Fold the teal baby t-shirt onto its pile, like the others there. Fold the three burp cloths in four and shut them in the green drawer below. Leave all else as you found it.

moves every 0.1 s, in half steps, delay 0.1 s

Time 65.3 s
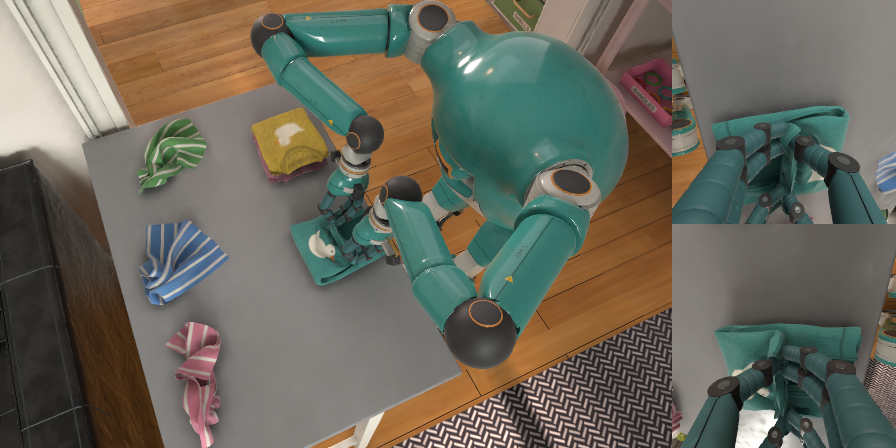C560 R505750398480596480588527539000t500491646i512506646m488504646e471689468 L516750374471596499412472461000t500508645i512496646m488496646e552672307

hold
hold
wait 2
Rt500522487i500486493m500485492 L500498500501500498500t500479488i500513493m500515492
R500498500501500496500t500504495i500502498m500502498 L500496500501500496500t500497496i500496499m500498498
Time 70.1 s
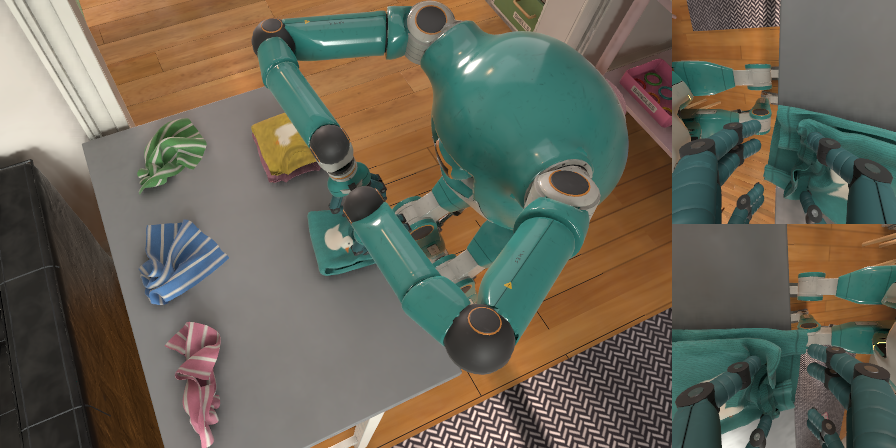C560 R520748405532595503587469539050t500466645i512533646m488533647e471694471 L530748382523595522413530461050t500534645i512467647m488467646e552675306

L504502501
hold
hold
hold
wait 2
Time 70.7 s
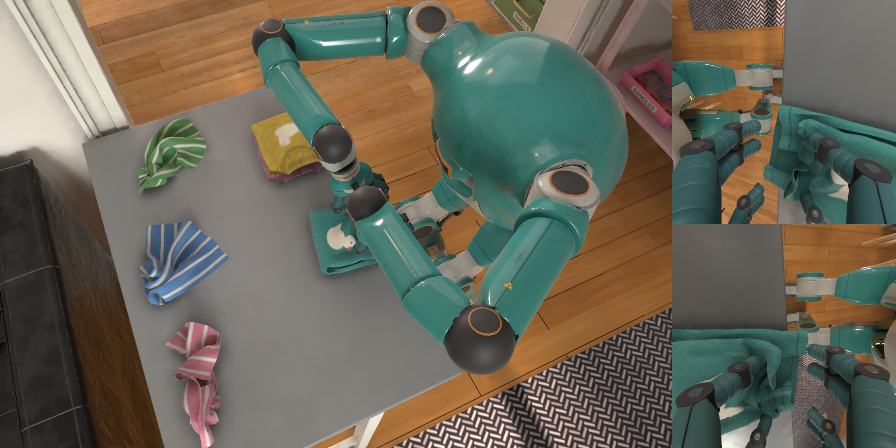C560 R521748405532595503587469539050t500466645i512533646m488533647e471694471 L531748382523595522413530461050t500534645i512467647m488467646e552675306

L502502501
L504504501
R502500501 L509504504
R504500501 L511502505
R506500502 L514502508
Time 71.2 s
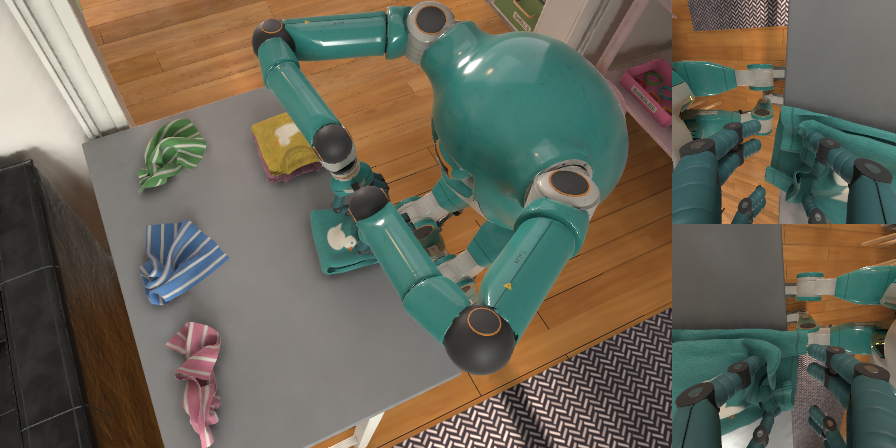C560 R521748405532595503587469539050t500466645i512533646m488533647e471694471 L533749383523595522413530461050t500534645i512467647m488467646e552675306

R506500502 L514500508
R505500503 L516500508
R505500503 L515500506
L511500505
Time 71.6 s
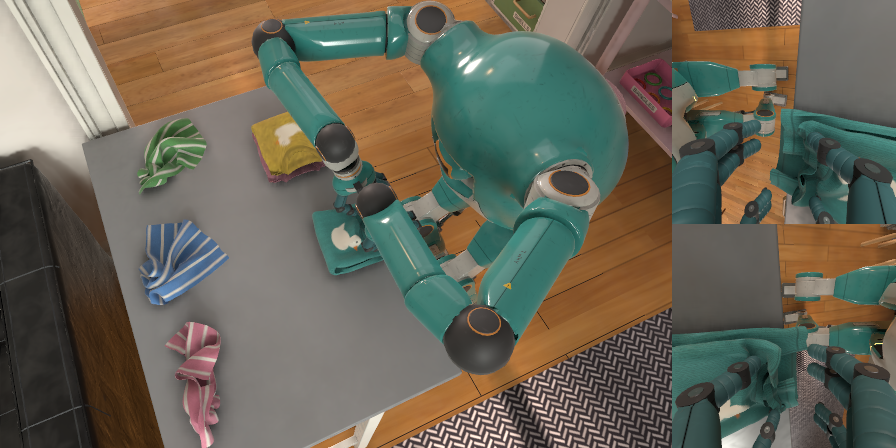C560 R522748406532595503587469539050t500466645i512533646m488533647e471694471 L536749384523595522413530461050t500534645i512467647m488467646e552675306

R502500501 L507500504
hold
hold
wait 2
R502498501 L501496502
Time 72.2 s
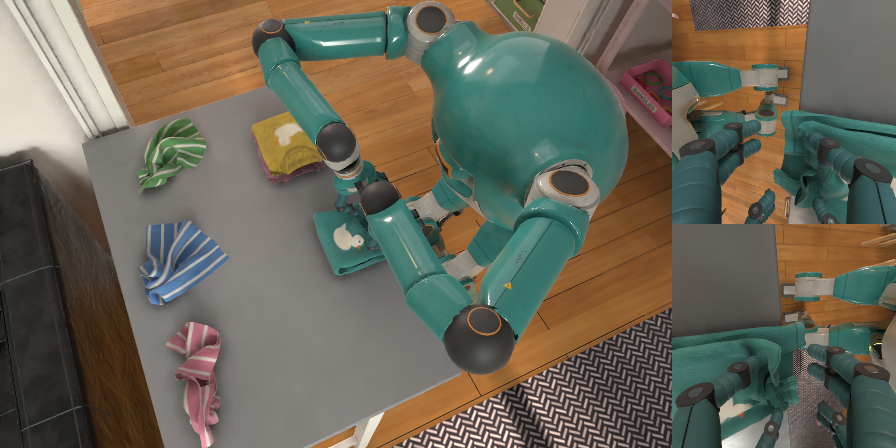C560 R522748406532595503587469539050t500466645i512533646m488533647e471694471 L537749385523595522413530461050t500534645i512467647m488467646e552675306

R504494501 L501492502
R506492500 L503488505
R510492501 L506488508
R515494504 L510492509
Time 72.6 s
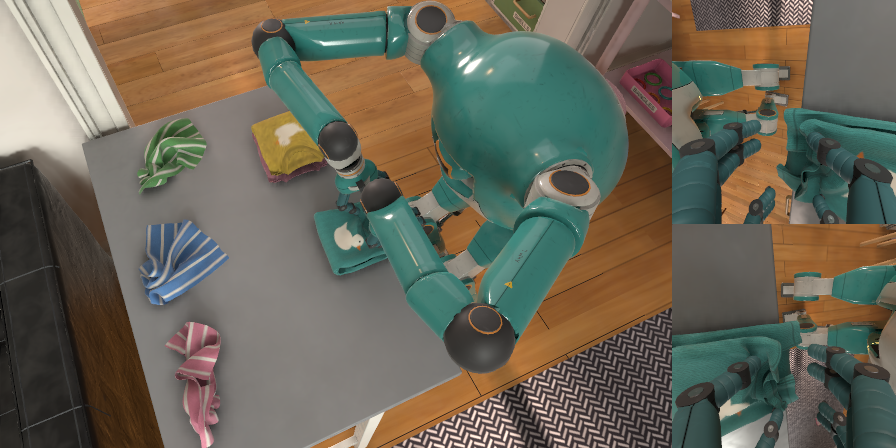C560 R524746406532595503587469539050t500466645i512533646m488533647e471694470 L538746386523595522413531461050t500534645i512467647m488467646e552674307

R521496508 L514498510e497492505
R524498511e501492496 L518500511e496490509
R526500511 L520500511
R524500511 L518500511
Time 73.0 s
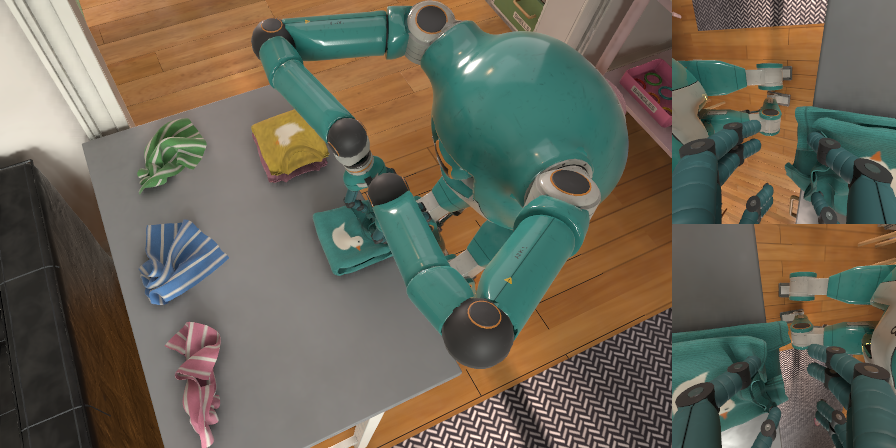C560 R529746408532595503587469539050t500466645i512533646m488533647e471693470 L541746388523595522413530461050t500534645i512467647m488467646e551672308

R524500511 L518500509
R522500510 L516500508
R518500509 L517500507
R513502506 L513500506
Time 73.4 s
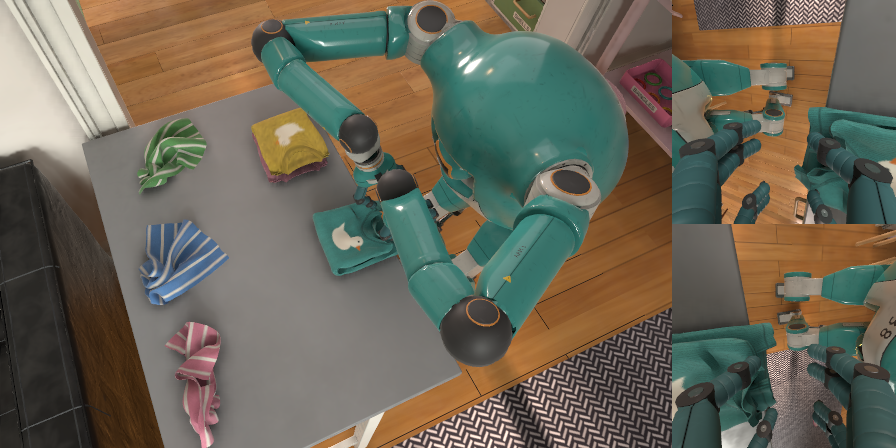C560 R533746410532595503587469539050t500466645i512533646m488533647e471693469 L545746390523595522413531461050t500534645i512467647m488467646e551672308

R510502503 L507500504
hold
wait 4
B499500500
B492500500
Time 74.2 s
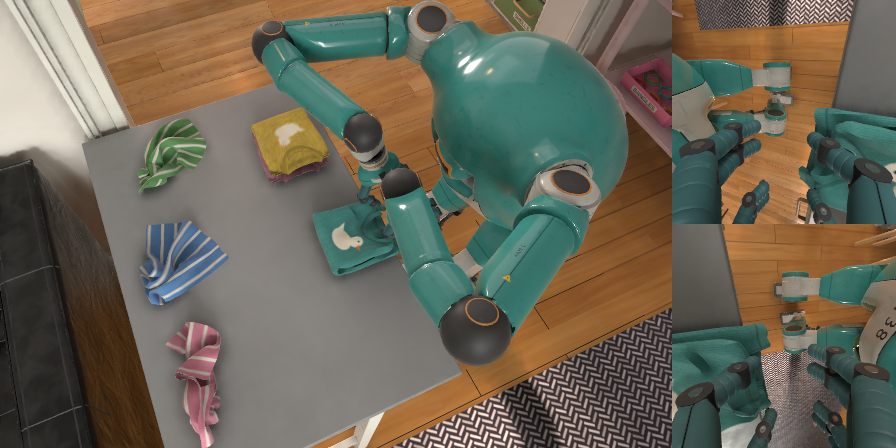C560 R535746411532595503587469539050t500466645i512533646m488533647e471693468 L546746390523595522413531461050t500534645i512467647m488467646e551672308

B480500500
B466500500
L506498502 B454500500
R503498503 B445500500
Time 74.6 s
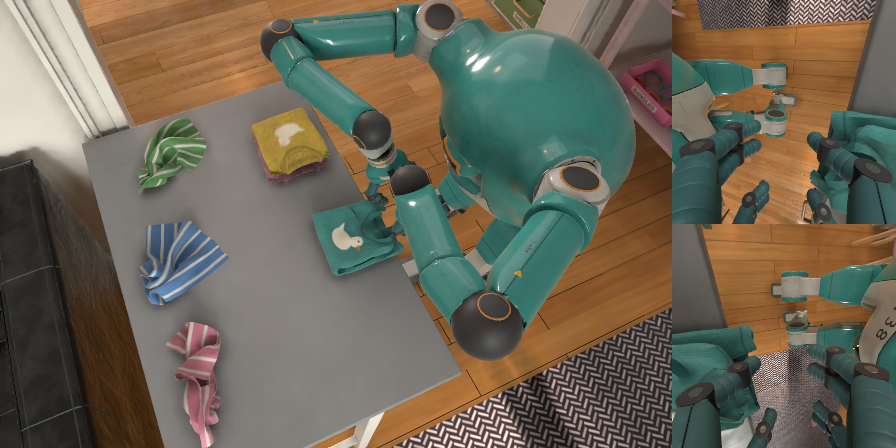C560 R544746415532595503587469539050t500466645i512533646m488533647e483693474 L555746395524595523413531461050t500534645i512467647m488467646e563672314

B440500500
B438500500
B440500500
B446500500
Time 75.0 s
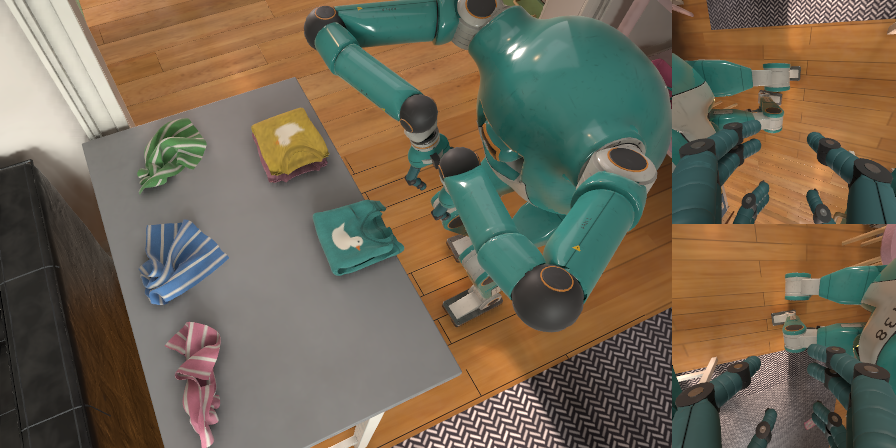C560 R568746426532595503587469539050t500466645i512533646m488533647e507693484 L579746405523595522413531461050t500534645i512467647m488467646e586672324

B456500500
B468500500
B481500500
hold
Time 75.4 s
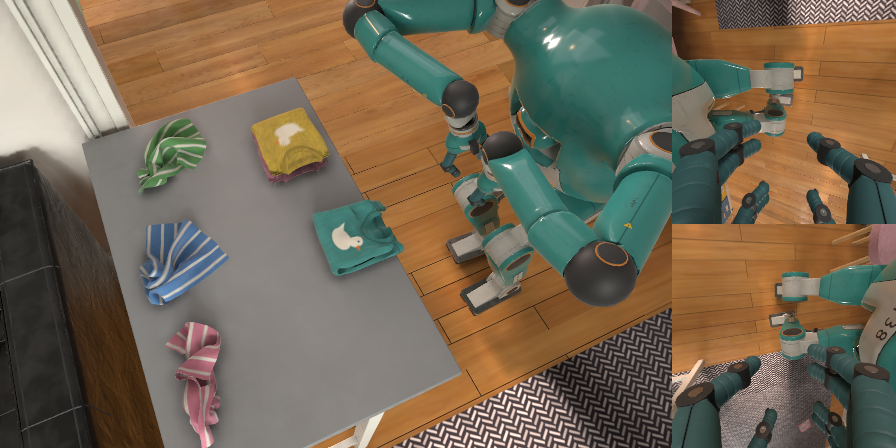C560 R584746433532595503587470539050t500466645i512533646m488533647e521693491 L595746413523595522413530461050t500534645i512467647m488467646e600672330

hold
hold
hold
hold
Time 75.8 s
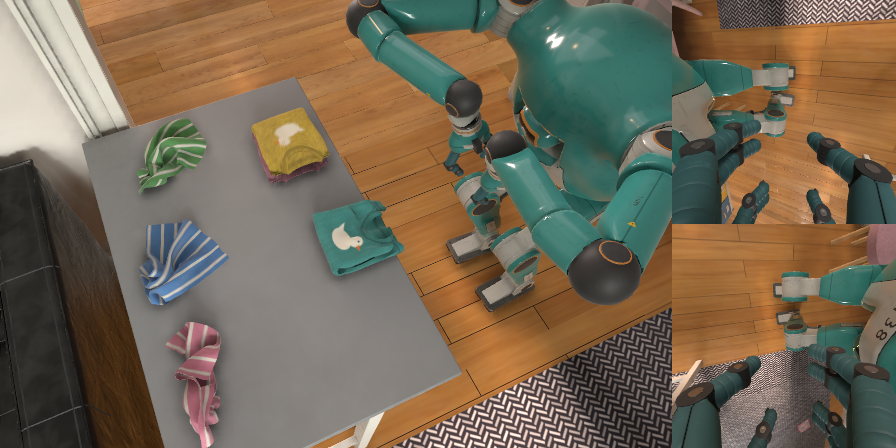C560 R584746433532595503587469539050t500466645i512533646m488533647e520693490 L595746412523595522413531461050t500534645i512467647m488467646e600672330

hold
hold
R488498499499500504500t500493500i500507500m500507500 L489498495499500504500t500507500i500493500m500493500
R476498498495500511500t500487500i500512500m500512500 L476498488495500511500t500513500i500487500m500487500
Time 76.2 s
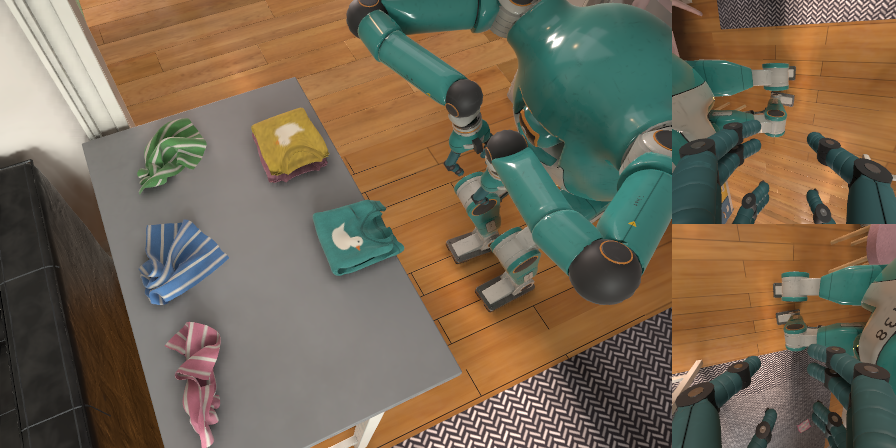C560 R584746433532595503587469539051t500466645i512534646m488533647e521693491 L595746412523595522413530461050t500534645i512467647m488467646e600672330

R460496494492500516500t500489500 L460496479492500516500
R447496490490500522500 L447496474490500522500
R439498488489500526500 L441496472489500526500
R440498486487500527500 L439498472487500527500m500499500
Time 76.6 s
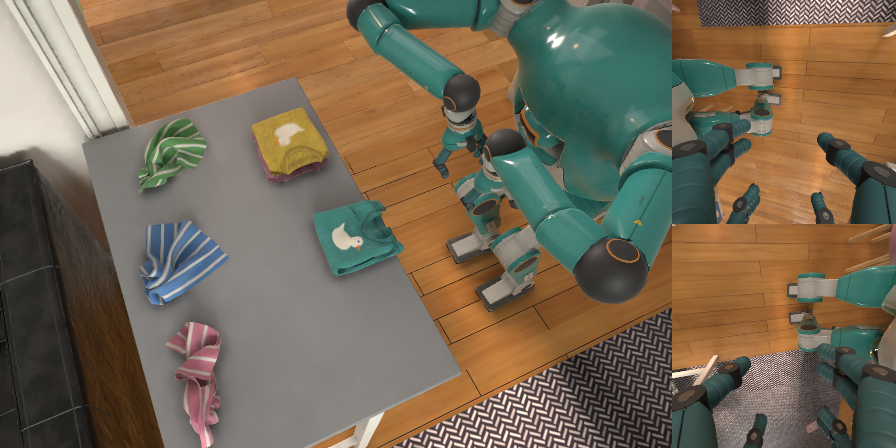C560 R574746431519598497590484540073t500454645i512545646m488545647e520689494 L585746408510598516410516460074t500546645i512455647m488455646e602669330

R443500483487500527500 L441500472487500527500e500486506
R443502481488500528500 L445502473487500527500e501486504
R446506477488500530500 L445506475488500530500
R448508476486500529500 L446510476488500530500
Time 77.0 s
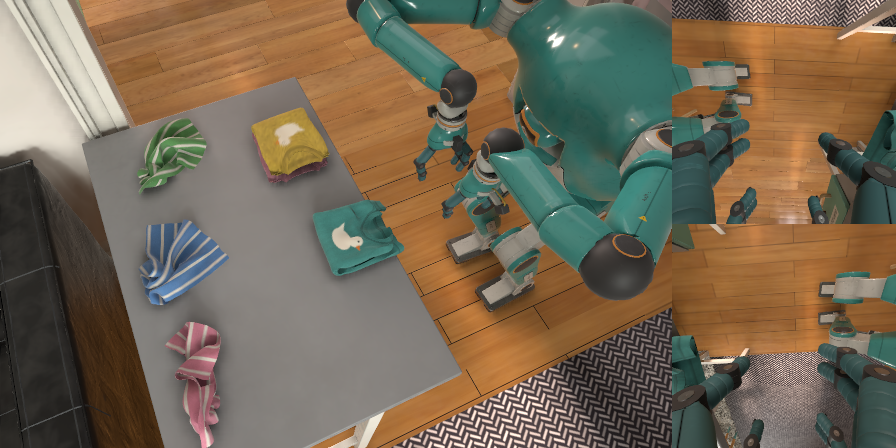C560 R560746427496599487591509541074t500454645i512545646m488545647e520687496 L571746401487599506409490460075t500547645i512455647m488455647e602667330

R450510477487500527500 L450512478487498527500
R450514478487500527500 L452514479487500527500
R452514477486500529500e499502498 L452514479488500530500
R454512478488500530500 L454514479488500530500e491508502
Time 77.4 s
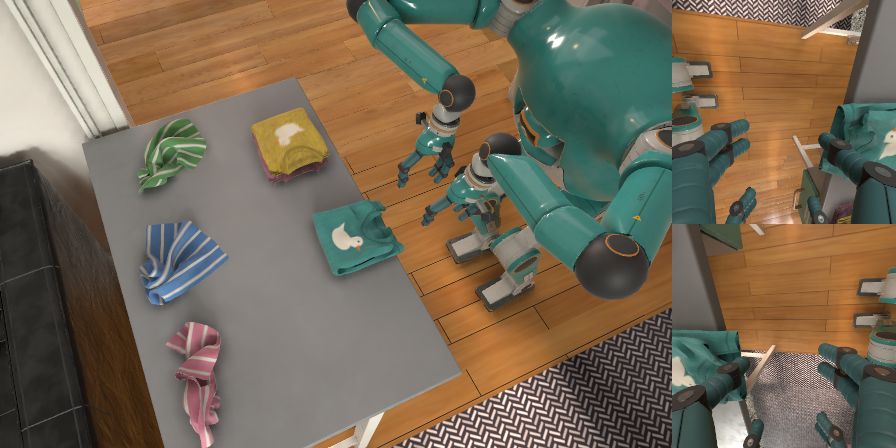C560 R550748422478595479587529539074t500454645i512545646m488545647e520688496 L561748396470595498413471461075t500547645i512455647m488455647e600670331

R454512478488500528500 L454512479488500530500
R453514481487500527500 L455512482487500527500
R455514482486500529500 L456514480487500527500
R458512481487500527500 L456512480488500530500
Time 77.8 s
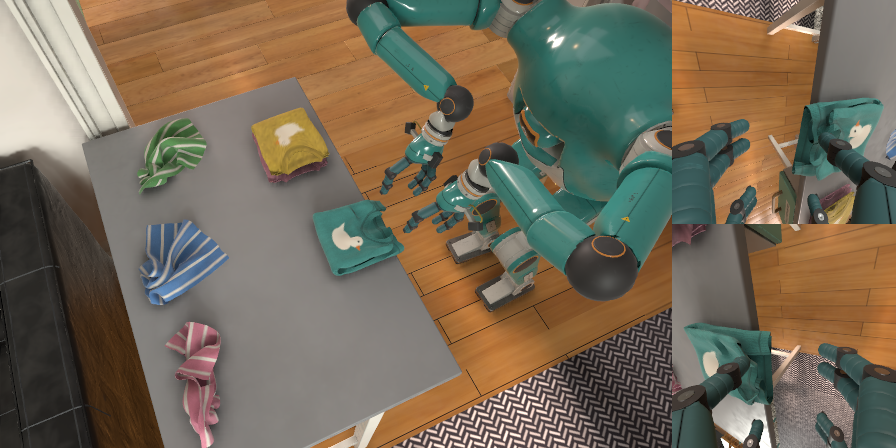C560 R539751417459586470579550535074t500454645i512545646m488545647e520691495 L551751392451586489421450464075t500547645i512455647m488455647e597674332

R458512481487500527500 L458514481488500530500
R458512481488500528500e499514498 L457514482488500528500e486526507
R461512482489500526500e503522490 L459512483489500526500
R465510484489500524500e502522494 L465510484489500524500
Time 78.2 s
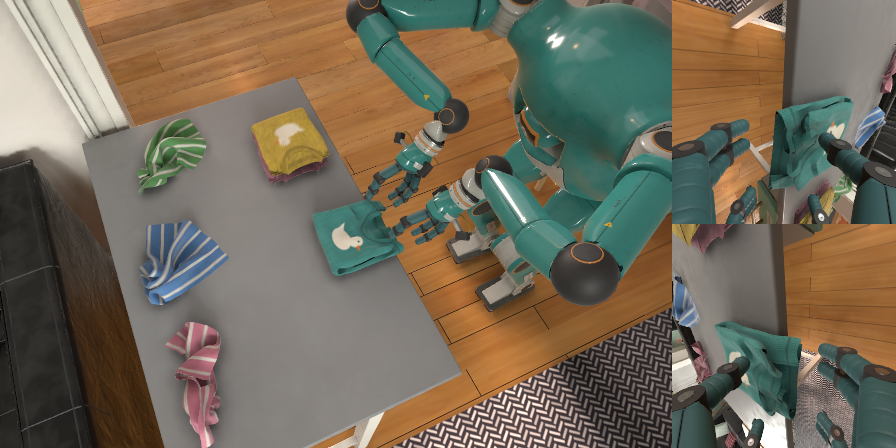C560 R529753412441572462566570529074t500454645i512545646m488545647e521695493 L540753387432571481435430470075t500547645i512455647m488455647e595680333

R474508489491500518500 L476508489492500516500
R484504492495500511500 L483502493495500511500
L493502496
R498500499499500502500
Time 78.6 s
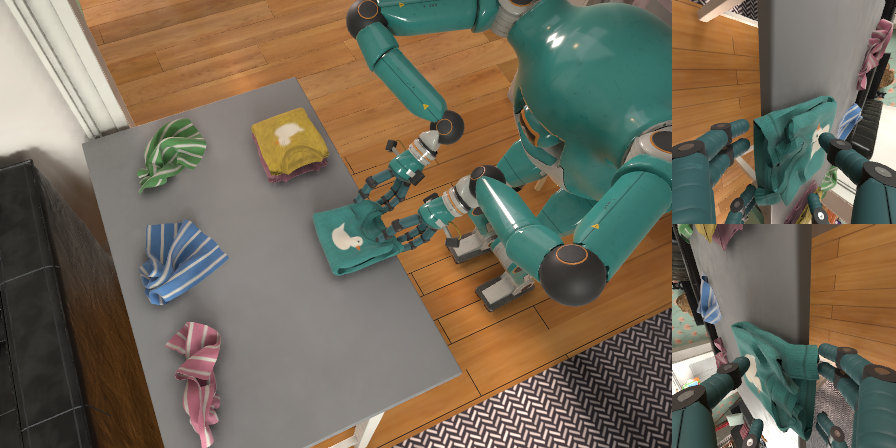C560 R525755411435564460559576526074t500454645i512545646m488545647e521697492 L536755385427564478441424473075t500547645i512455647m488455647e594683334

hold
hold
R500506500 L498504499
R498510499 L498510499
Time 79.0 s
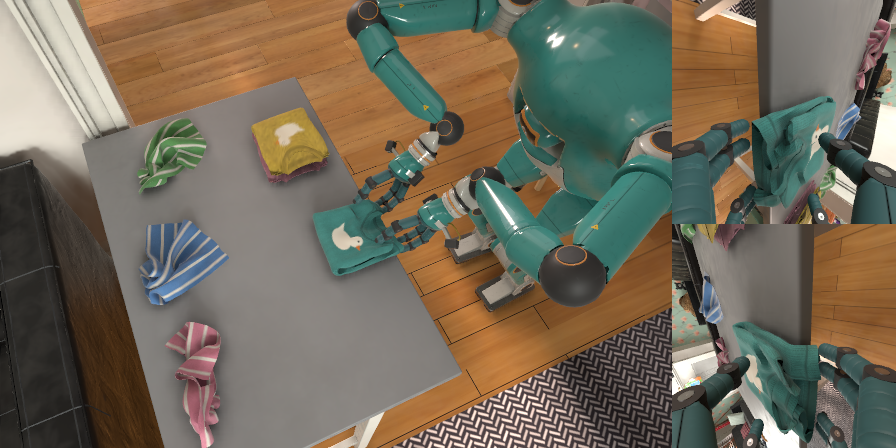C560 R524755411435564459559577526074t500454645i512545646m488545647e521698492 L536755385426564478441424473075t500547645i512455647m488455647e594683334

R496516499 L498518499
R496520499 L496522499
R496522499 L496522499
R498522499 L496520499
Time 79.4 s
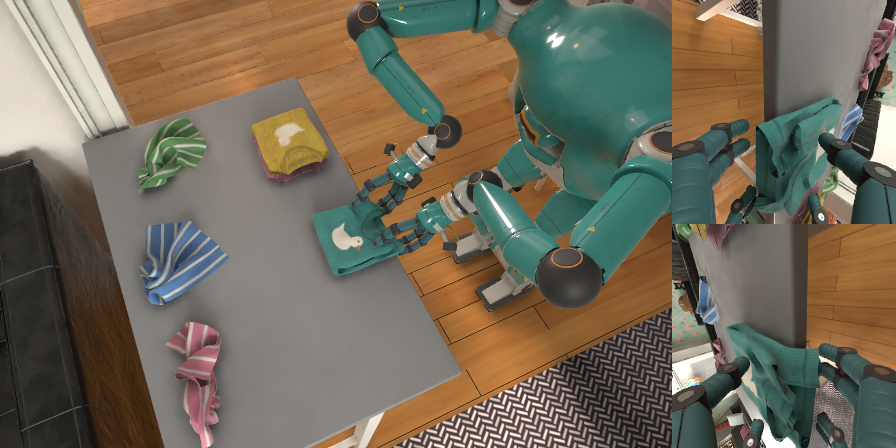C560 R524758410435564460559577526074t500454645i512545646m488545647e521700492 L535758385426564478441424473075t500547645i512455647m488455647e593687334

R499516498 L496514499
R499510498 L498510499
hold
hold
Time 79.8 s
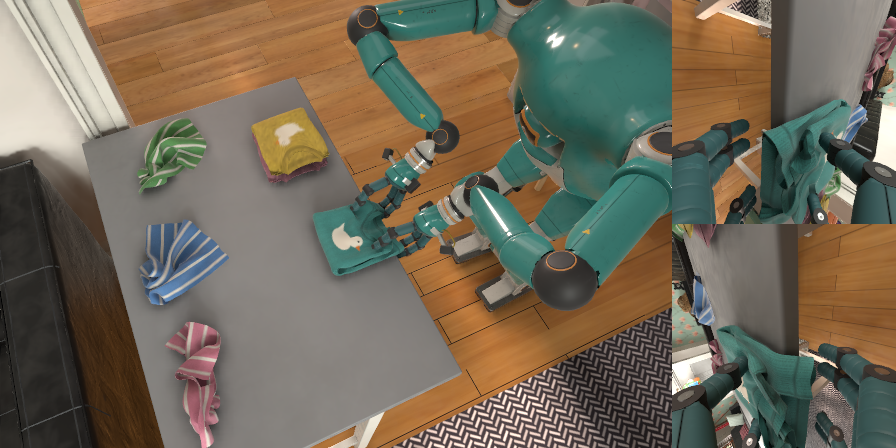C560 R523761410435564460559577526074t500454645i512545646m488545647e521702492 L535761385426564478441424473075t500547645i512455647m488455647e593688334

hold
R502498501t500506500i500495500m500495500 L502498501t500495500i500505500m500505500
R502496501 L502496501e497490503
R501494502i500495500m500495500 L502494501t500495500i500505500m500505500
R501494502t500505500i500495500m500495500 L502494501t500495500i500505500m500505500
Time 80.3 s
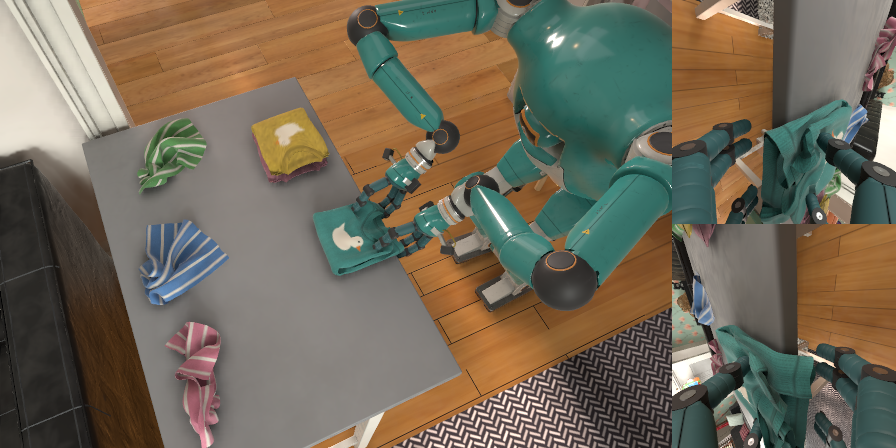C560 R524761410435564459559577526066t500458645i512541646m488541647e521702492 L535761385426564478441424473067t500543645i512458647m488458647e592687334

R502494501t500505500i500495500m500495500 L502494501t500495500i500505500m500505500
R502496501t500505500i500495500m500495500 L502496501t500495500i500505500m500505500
R504496501t500505500i500495500m500495500 L502496501t500495500i500505500m500505500
R502494501t500505500i500495500m500495500 L504494501t500495500i500505500m500505500
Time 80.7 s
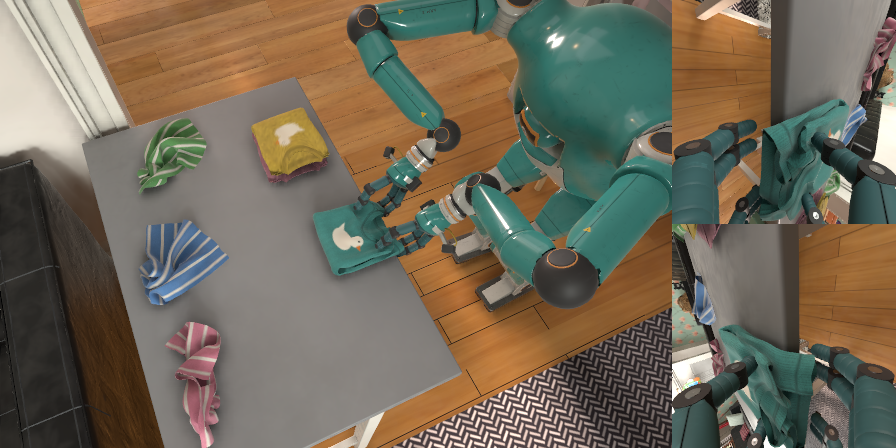C560 R524760410435564460559577526055t500464645i512536646m488536647e521701492 L535760385427564478441424473057t500537645i512464647m488464647e593686334

R502494501t500505500i500495500m500495500 L504494501t500495500i500505500m500505500
R501494502t500505500i500495500m500495500 L502496501t500495500i500505500m500505500
R503496503t500505500i500495500m500495500 L502496501t500495500i500505500m500505500
R504496501t500505500i500495500m500495500 L504494501t500495500i500505500m500505500
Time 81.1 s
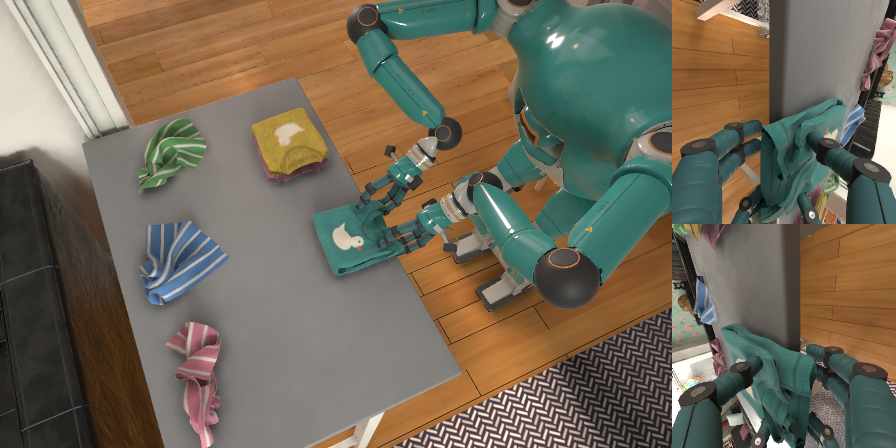C560 R525759411435564459559577526043t500470645i512530646m488530647e521700492 L536759385426564478441424473045t500532645i512469647m488469647e593686334

R502494501t500505500i500495500m500495500 L504494501t500495500i500505500m500505500
R502494501t500505500i500495500m500495500 L502496501t500495500i500505500m500505500
R502496501t500505500i500495500m500495500 L501496502t500495500i500505500m500505500
R502496501t500505500i500495500m500495500 L501494502t500495500i500505500m500505500
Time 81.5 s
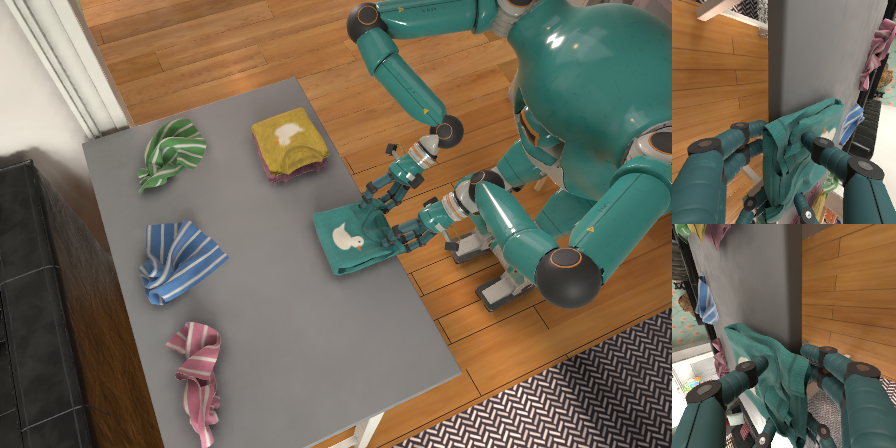C560 R525757411435564459559577526031t500476645i512524646m488524647e521700492 L537758385426564478441424473033t500526645i512475647m488475647e593685334

R504494501t500505500i500495500m500495500 L502494501t500495500i500505500m500505500
R503494503t500505500i500495500m500494500 L502494501t500495500i500505500m500505500
R501496502t500505500i500495500m500494500 L504496501t500495500i500505500m500505500
R501496502t500505500i500495500m500494500 L504496501t500495500i500505500m500505500
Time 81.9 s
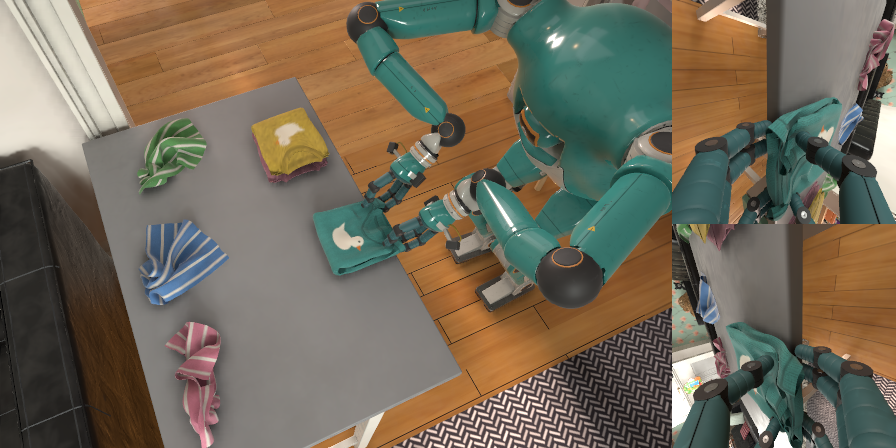C560 R526756411435564459559577526019t500482645i512519646m488518647e521699492 L537756385427564478441424473021t500520645i512481647m488481647e593685334

R502494501t500505500i500495500m500494500 L502494501t500495500i500505500m500505500
R502494501t500505500i500495500m500494500 L501494502t500495500i500505500m500505500
R502496501t500505500i500495500m500494500 L501494502t500495500i500505500m500505500
R502496501t500505500i500495500m500494500 L504496501t500495500i500505500m500505500
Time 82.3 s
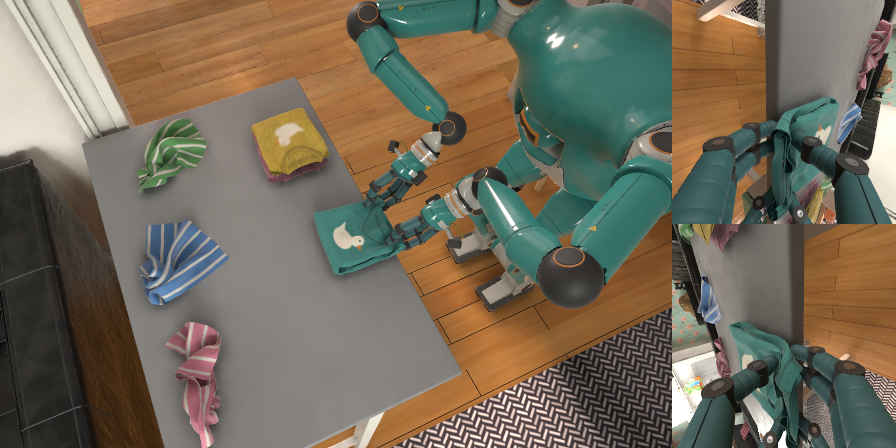C560 R526755412435564460559577526008t500487646i512513647m488512647e521699492 L538755386426564478441424473010t500514645i512487647m488487647e593684334

R504496501t500506500i500495500m500493499 L504496501t500495500i500505500m500506500
R504496501t500506499i500495500m500492499 L504498501t500495500i500506500m500506500
Rt500503499i500494500m500492499 L502498501t500494499i500506499m500507499
Ri500493499m500491498 Lt500498499i500507499m500508499
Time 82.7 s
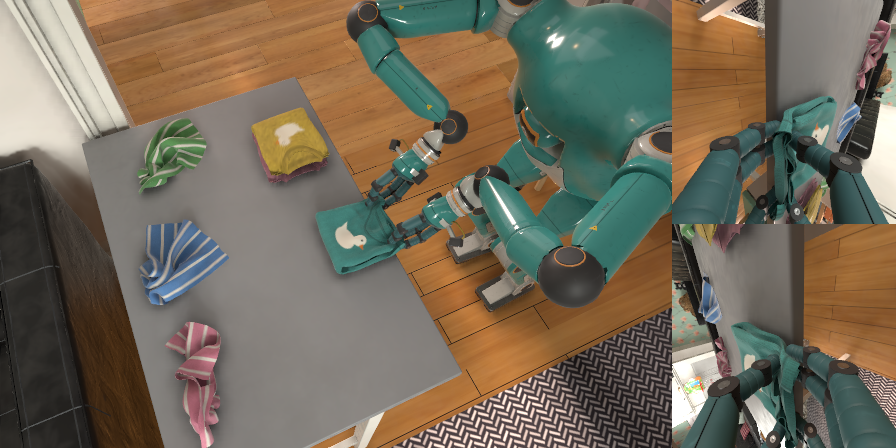C560 R527755412435564459559577526003t500489647i512510648m488508648e521698492 L538755386426564478441424473003t500511647i512491648m488490648e593684334

Ri500492499m500497498 Li500508499m500509499
Rt500505498i500497499m500495498 Li500508499
Rt500515494i500491496m500488495 Lt500491497i500506497m500507497
Rt500523488i500484491m500481491 Lt500480491i500513493m500514492
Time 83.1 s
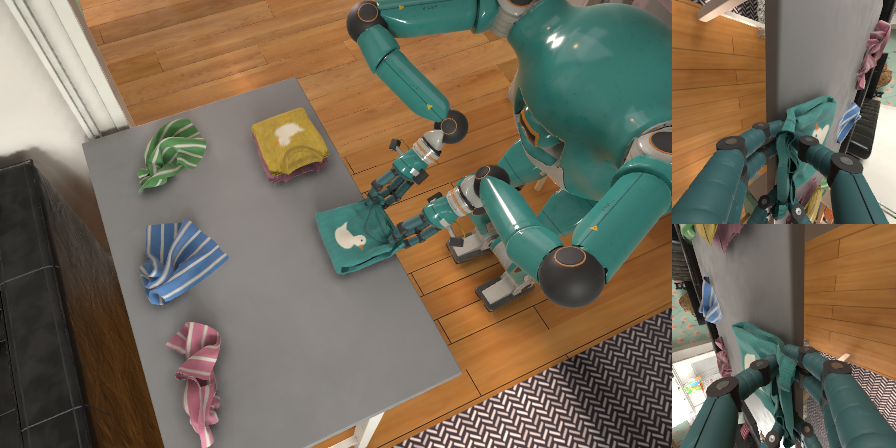C560 R527755412435564460559577526001t500488647i512506648m488506648e521698492 L538754386426564478441424473002t500513647i512494648m488494648e594684334

Rt500529483i500479488m500476487 Lt500471485i500520489m500521488
Lt500470483i500522488m500523487
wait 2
R503500503 L504500501
R509500504 L509500504
R516500508 L517500507
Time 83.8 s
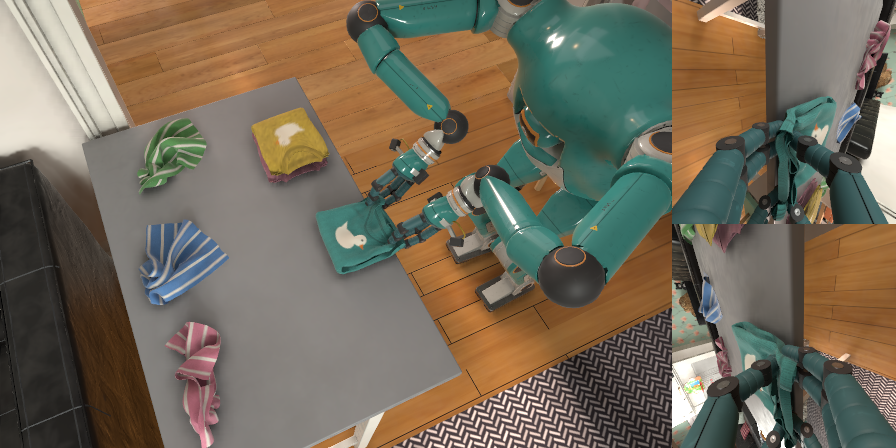C560 R528754412435564459559577526000t500489646i512506647m488506648e521699492 L539754386426564478441424473000t500512647i512494648m488495648e593684334

R522500510 L522500510e494502507
R524500511 L524500511e491498510
R522500510 L522500510e494504507
R518500509 L516500508e494504507
